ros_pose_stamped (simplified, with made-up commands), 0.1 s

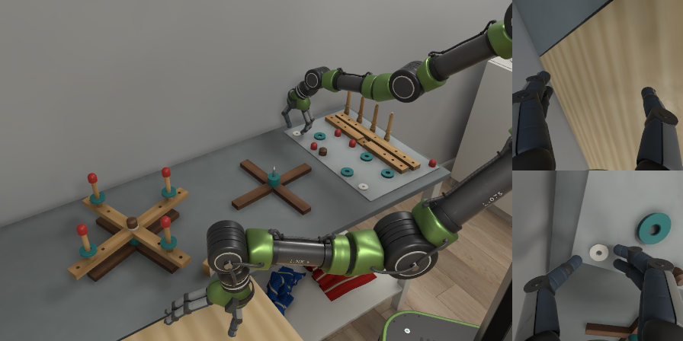R 684 -501 38, 0 0 -100, -96 29 0, 45, tips 0 -31 145, 12 31 146, -12 30 146. L 673 471 152, 49 21 -85, -78 -33 -53, 126, tips 0 75 145, 12 -74 147, -12 -74 147. Base. Camera 398 1017 1033, 22 -76 -62, -96 -29 1
right_pose: {position: {x: 0.6841, y: -0.5014, z: 0.0383}, orientation: {x: -0.597, y: 0.803, z: 0.001, w: 0.000}}
right_gripper: {position: 0.0449}
right_thumb: {thumb_x: 0.0000, thumb_y: -0.0314, thumb_z: 0.1453}
right_index: {index_x: 0.0115, index_y: 0.0307, index_z: 0.1465}
right_middle: {middle_x: -0.0115, middle_y: 0.0303, middle_z: 0.1462}
left_pose: {position: {x: 0.6730, y: 0.4712, z: 0.1515}, orientation: {x: -0.801, y: 0.532, z: -0.152, w: 0.229}}
left_gripper: {position: 0.1261}
left_thumb: {thumb_x: 0.0000, thumb_y: 0.0752, thumb_z: 0.1454}
left_index: {index_x: 0.0115, index_y: -0.0741, index_z: 0.1465}
left_middle: {middle_x: -0.0115, middle_y: -0.0741, middle_z: 0.1465}
base: {forward: 0.0000, left: 0.0000, turn_left: 0.000}

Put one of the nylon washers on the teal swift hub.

right_pose: {position: {x: 0.6842, y: -0.5010, z: 0.0358}, orientation: {x: -0.597, y: 0.802, z: 0.000, w: 0.000}}
right_gripper: {position: 0.0442}
right_thumb: {thumb_x: 0.0000, thumb_y: -0.0295, thumb_z: 0.1453}
right_index: {index_x: 0.0115, index_y: 0.0289, index_z: 0.1465}
right_middle: {middle_x: -0.0115, middle_y: 0.0284, middle_z: 0.1462}
left_pose: {position: {x: 0.6729, y: 0.4713, z: 0.1515}, orientation: {x: -0.801, y: 0.532, z: -0.152, w: 0.229}}
base: {forward: 0.0000, left: -0.0001, turn_left: 0.000}
